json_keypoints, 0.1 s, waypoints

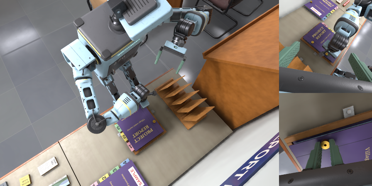R 346 -95 51, 0 -1 -100, 97 -23 0, 18. L 383 56 400, 20 -74 -65, -94 -34 8, 110. Base. Camera 672 -401 1195, -32 28 -90, 69 72 -2
{"right": {"points": [346.0, -93.8, 171.4, 327.3, -90.3, 51.4, 364.4, -98.9, 51.4]}, "left": {"points": [358.6, 143.8, 477.9, 322.2, 33.7, 405.9, 444.1, 77.4, 394.9]}, "base": [0.0, 0.0, 0.000]}

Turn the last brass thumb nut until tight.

{"right": {"points": [346.6, -92.4, 171.4, 337.2, -78.4, 51.2, 357.9, -108.1, 51.6]}, "left": {"points": [358.2, 143.8, 477.5, 321.8, 33.8, 405.5, 443.7, 77.4, 394.4]}, "base": [0.2, -0.2, 0.000]}
